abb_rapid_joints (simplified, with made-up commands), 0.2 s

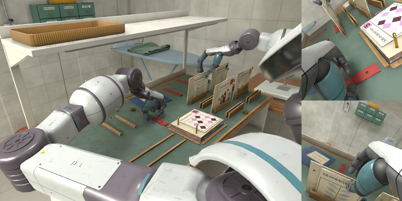R joints 138 67 -92 102 90 -44 21, 829 -299 166, 19 27 -94, 91 31 27, 21, tips 21 48 154, 30 90 154, 5 89 154. L joints 116 41 -76 101 92 -62 -13, 760 30 18, 1 -1 -100, -34 94 -2, 14, tips 24 -34 133, 26 -82 136, 9 -54 93. Torso joints 286. Base. Camera -23 404 519, 82 -37 -43, -42 -91 -2
T_ROB_R: MoveAbsJ [137.6,67.1,-92.0,102.1,90.4,-44.2,20.7], v10, fine, tool0;
T_ROB_R: g_MoveTo 20.9;
T_ROB_R: Set_thumb [21.0,48.0,153.5];
T_ROB_R: Set_index [29.9,89.9,154.4];
T_ROB_R: Set_middle [5.4,88.8,154.2];
T_ROB_L: MoveAbsJ [115.7,41.2,-75.6,100.8,91.7,-61.7,-13.3], v10, fine, tool0;
T_ROB_L: g_MoveTo 14.0;
T_ROB_L: Set_thumb [24.2,-33.7,133.5];
T_ROB_L: Set_index [25.7,-82.1,135.6];
T_ROB_L: Set_middle [8.7,-54.0,92.6];
Set_torso [285.8];
Set_base [0.0,0.0,0.0];

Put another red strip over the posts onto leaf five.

T_ROB_R: MoveAbsJ [137.0,67.5,-93.0,102.6,89.7,-42.6,21.0], v100, fine, tool0;
T_ROB_R: g_MoveTo 20.5;
T_ROB_R: Set_thumb [20.9,48.1,153.5];
T_ROB_R: Set_index [30.2,89.4,154.2];
T_ROB_R: Set_middle [5.4,88.6,155.0];
T_ROB_L: MoveAbsJ [115.1,41.2,-75.8,100.8,91.2,-61.2,-13.5], v50, fine, tool0;
T_ROB_L: g_MoveTo 14.1;
T_ROB_L: Set_thumb [24.1,-33.8,133.5];
T_ROB_L: Set_index [25.8,-82.1,135.7];
T_ROB_L: Set_middle [8.7,-54.0,92.8];
Set_torso [284.9];
Set_base [-0.1,0.1,0.0];
